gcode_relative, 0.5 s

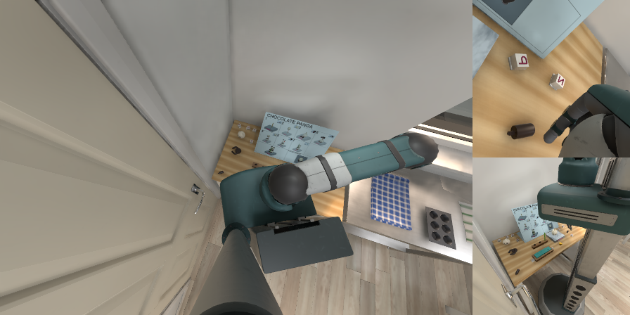R 75 -346 55, -37 3 -93, 55 -80 -24, 14, tips 15 27 125, 15 67 125, 6 44 74. Base. Camera -5 163 1027, 36 -6 -93, -17 -98 0

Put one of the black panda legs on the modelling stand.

G91 G1 X22.8 Y9.8 Z-17.8 A-24.1 B18.2 C21.3 S14.2
